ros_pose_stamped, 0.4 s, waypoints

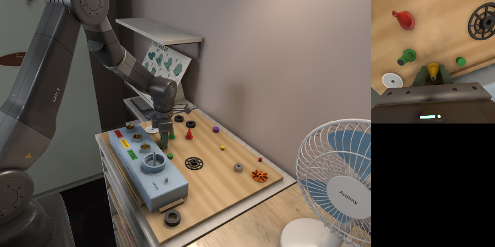R 550 180 917, 0 0 -100, -34 -94 0, 35. Base. Camera 200 -486 1464, 48 71 -52, 85 -53 5
pose: {position: {x: 0.5501, y: 0.1795, z: 0.9166}, orientation: {x: 0.985, y: -0.173, z: -0.001, w: 0.001}}
gripper: {position: 0.0353}
base: {forward: 0.0000, left: 0.0000, turn_left: 0.000}

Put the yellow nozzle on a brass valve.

pose: {position: {x: 0.5503, y: 0.1795, z: 0.9168}, orientation: {x: 0.985, y: -0.173, z: -0.001, w: 0.001}}
gripper: {position: 0.0003}
base: {forward: 0.0000, left: 0.0001, turn_left: 0.000}
